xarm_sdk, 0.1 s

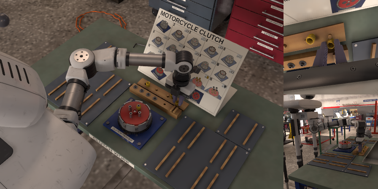R 774 -88 31, 0 1 -100, 1 -100 -1, 17. Base. Camera 34 -474 1026, 51 40 -76, 62 -79 0
arm.set_servo_cartesian([774.4, -87.8, 30.6, -179.7, 0.0, 0.3])
arm.set_gripper_position(131)
base.move(0.0, 0.0, 0.0)

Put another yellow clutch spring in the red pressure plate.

arm.set_servo_cartesian([774.4, -87.8, 34.1, -179.6, -0.1, 0.4])
arm.set_gripper_position(0)
base.move(0.0, -0.1, 0.0)
